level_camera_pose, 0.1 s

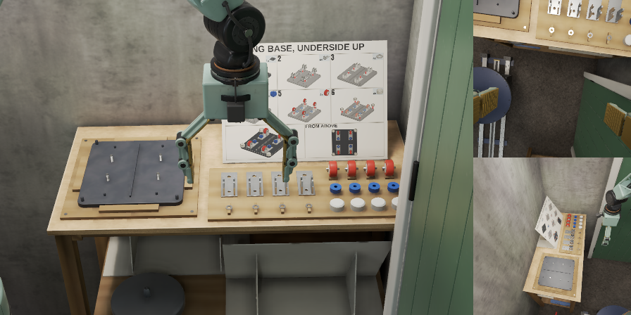R -17 917 1214, 0 100 -2, 100 0 0, 176. Base. Camera 1145, -1 58 81, 100 2 0
R496729553500600498600500500176 B500500500

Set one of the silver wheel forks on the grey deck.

R495733566500600500600500500136
